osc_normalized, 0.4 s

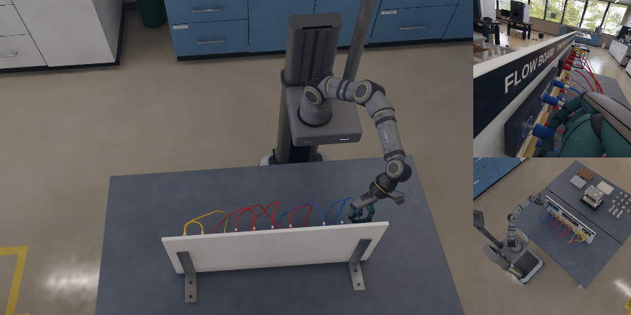R 646 38 226, 54 -5 -84, -8 -100 1, 3, tips 14 27 90, 16 47 92, 5 38 53. Base. Camera 1220 -358 1574, -54 0 -84, 6 100 -3

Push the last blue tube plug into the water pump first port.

[0.012, 0.003, -0.002, -0.007, -0.007, -0.011, 1.00, 0.000, 0.000, 0.000, 0.000, 0.000, 0.000, 0.000, 0.000, 0.000, 0.000, 0.000, 0.000]
